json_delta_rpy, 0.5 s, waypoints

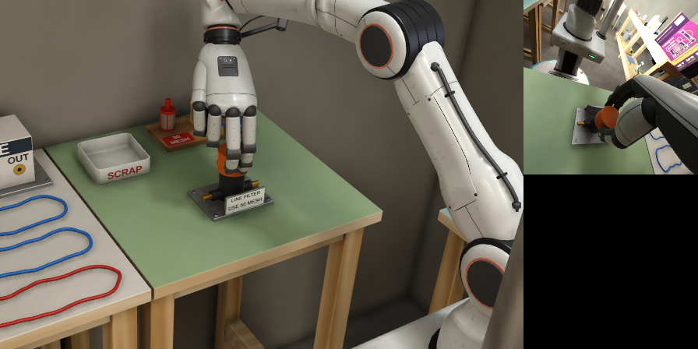R 596 121 99, -1 0 -100, -91 41 1, 50, tips 22 30 176, 34 100 178, 9 101 178, -14 57 92, -30 55 84. Camera -466 824 873, 68 -49 -54, -54 -84 8

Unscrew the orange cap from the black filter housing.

{"arm": {"position": {"x": 0.2, "y": 0.5, "z": 0.0}, "rotation": {"roll": 0.3, "pitch": -0.1, "yaw": 39.4}, "grip": 0.24, "thumb": {"thumb_x": 3.2, "thumb_y": 38.1, "thumb_z": -10.8}, "index": {"index_x": -1.9, "index_y": -18.7, "index_z": -4.8}, "middle": {"middle_x": -0.6, "middle_y": -19.7, "middle_z": -7.1}, "ring": {"ring_x": 0.2, "ring_y": 0.9, "ring_z": -8.2}, "little": {"little_x": 1.0, "little_y": 1.7, "little_z": -7.3}}}
